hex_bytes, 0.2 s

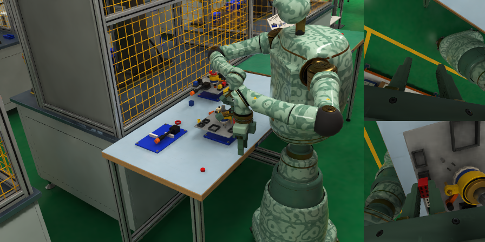R 195 862 1546, 0 100 -1, -79 0 62, 15. L 172 780 1168, 0 100 0, 38 0 92, 43. Base. Camera 990, -3 49 87, 100 7 0

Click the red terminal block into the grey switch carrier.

800800800800800800FFF8008008008008008009BB800800800
